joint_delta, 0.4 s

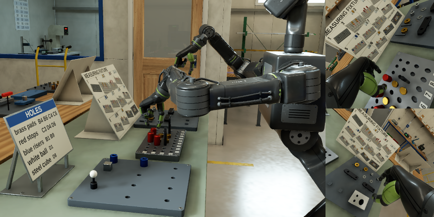R joints 51 74 -13 110 79 -96 19, 432 -405 222, 0 0 -100, 100 9 0, 28, tips 15 17 124, 15 76 125, 6 44 75, -10 40 66, -21 39 60. L joints 83 23 -84 100 56 -71 53, 512 -18 59, 0 1 -100, -88 47 1, 23, tips 15 -21 124, 15 -73 126, 6 -45 67, -10 -41 59, -22 -40 54. Torso joints 409. Base. Camera 296 1172 399, 14 -96 -22, -99 -15 2

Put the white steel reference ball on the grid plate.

R501500500500500500500501t499500500i500500500m500500500r500500499l500500500 L499637533523591556399499t500500500i500500500m500501506r500499504l500499504 B500500500
